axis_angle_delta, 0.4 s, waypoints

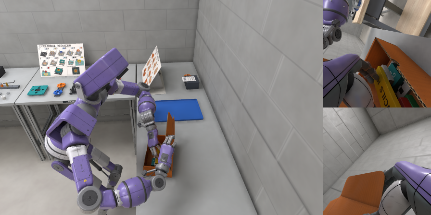R 507 -100 245, 30 90 -32, 4 32 95, 53, tips 23 12 124, 22 81 125, 6 80 125, -10 40 66. L 435 -13 71, 50 -6 -86, 3 100 -6, 65, tips 13 -9 124, 22 -88 125, 7 -89 125, -10 -41 60. Base. Camera 535 -869 1093, -8 78 -62, 99 10 0

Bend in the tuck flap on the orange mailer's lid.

right position: -1.5 0.6 -0.6; rotation: -0.26 -0.96 -0.08 32.1; gripper: 5.2; thumb: -1.3 0.2 0.0; index: 0.2 -0.1 0.1; middle: 0.0 0.1 0.0; ring: 0.0 0.0 0.1
left position: 0.0 0.2 -0.5; rotation: 0.73 0.62 0.28 0.8; gripper: 7.0; thumb: 0.2 0.4 0.0; index: 0.2 -0.1 0.1; middle: 0.0 0.0 0.0; ring: 0.0 0.1 0.4
base: 0.0 0.0 0.0
